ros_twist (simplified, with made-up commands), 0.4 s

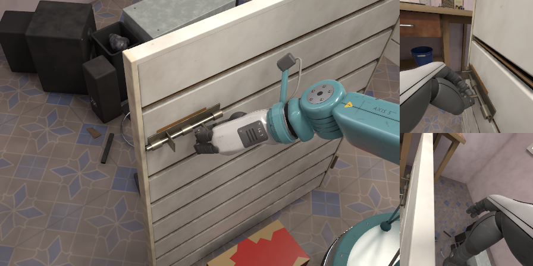R 508 -252 931, 0 0 -100, 100 0 0, 96, tips 15 -12 123, 21 106 124, 4 106 125. L 570 -42 753, 50 -50 -70, -70 -71 0, 0, tips 14 -41 122, 19 -53 122, 5 -52 121. Camera 546 456 1397, 4 -61 -79, -99 -12 4

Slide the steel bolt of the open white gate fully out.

right_twist: {linear: {x: 0.000, y: 0.000, z: 0.000}, angular: {x: 0.00, y: 0.00, z: 0.00}}
right_gripper: {position: 0.096}
right_thumb: {thumb_x: 0.000, thumb_y: 0.000, thumb_z: 0.000}
right_index: {index_x: 0.000, index_y: 0.000, index_z: 0.000}
right_middle: {middle_x: 0.000, middle_y: 0.000, middle_z: 0.000}
left_twist: {linear: {x: 0.051, y: 0.041, z: -0.001}, angular: {x: 0.00, y: 0.00, z: 0.00}}
left_gripper: {position: 0.000}
left_thumb: {thumb_x: 0.001, thumb_y: -0.003, thumb_z: -0.002}
left_index: {index_x: 0.001, index_y: -0.002, index_z: 0.004}
left_middle: {middle_x: -0.002, middle_y: -0.001, middle_z: 0.003}
